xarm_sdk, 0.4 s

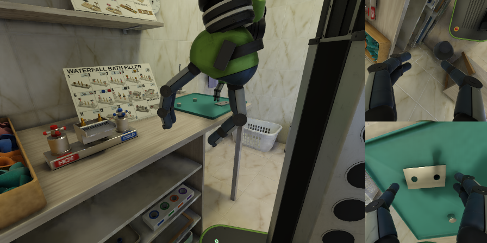R 158 -627 52, 1 1 -100, 62 78 1, 112, tips 0 -65 146, 12 63 146, -12 64 146. L 209 220 202, 38 0 -93, -93 0 -38, 60, tips 0 39 145, 12 -38 146, -12 -38 146. Base. Camera 164 476 314, 21 -91 -36, -98 -22 -2
right.set_servo_cartesian([157.7, -627.0, 52.4, 179.5, 0.1, 141.3])
right.set_gripper_position(754)
right.move_thumb(0.0, -65.4, 145.6)
right.move_index(11.5, 63.5, 146.4)
right.move_middle(-11.5, 63.6, 146.4)
left.set_servo_cartesian([208.8, 220.1, 202.1, -157.9, -0.1, -90.2])
left.set_gripper_position(402)
left.move_thumb(0.0, 38.9, 145.2)
left.move_index(11.5, -37.8, 146.5)
left.move_middle(-11.5, -37.8, 146.5)
base.move(0.0, 0.0, 0.0)

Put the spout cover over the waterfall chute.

right.set_servo_cartesian([158.9, -627.4, 18.7, 179.5, 0.1, 141.3])
right.set_gripper_position(756)
right.move_thumb(0.0, -65.2, 146.0)
right.move_index(11.5, 63.8, 146.3)
right.move_middle(-11.5, 63.9, 146.4)
left.set_servo_cartesian([208.8, 219.9, 202.1, -157.9, -0.1, -90.2])
left.set_gripper_position(408)
left.move_thumb(0.0, 39.3, 145.1)
left.move_index(11.5, -38.6, 146.5)
left.move_middle(-11.5, -38.6, 146.5)
base.move(-0.1, 0.0, 0.0)
